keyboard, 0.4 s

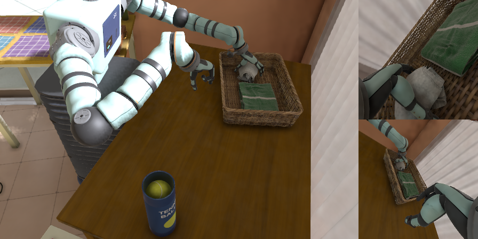R 78 497 666, 8 100 4, 88 -9 46, 29, tips 13 10 105, 13 67 105, 5 36 62. L 334 702 1030, 1 100 0, -97 1 26, 81, tips 13 22 97, 18 -100 98, 3 -100 99. Base. Camera 1514, 0 70 71, 100 0 0

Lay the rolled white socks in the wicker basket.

R> x1 L> r17
